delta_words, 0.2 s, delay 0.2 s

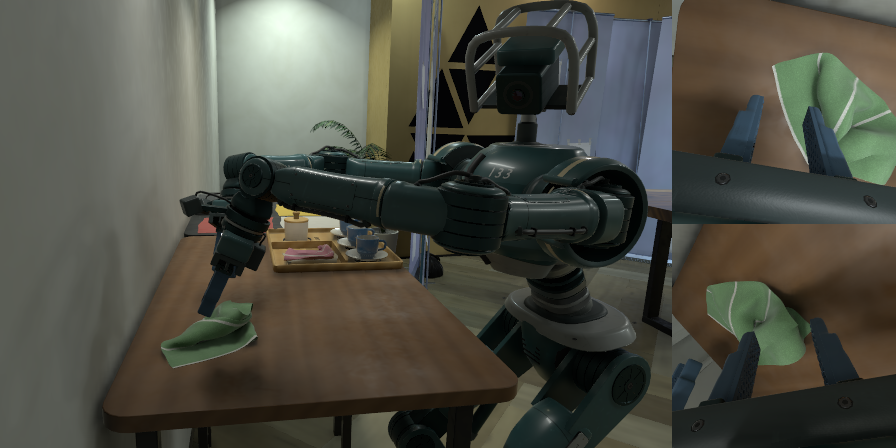R -206 294 950, -9 87 -49, 24 49 83, 45. L -188 286 749, -41 91 -6, -13 0 99, 36. Base. Camera 1185, 0 21 98, 100 -2 0

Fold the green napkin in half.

R left 1 down 7 near 4 tipnear 2 ccw 14 tipleft 6 B500500500
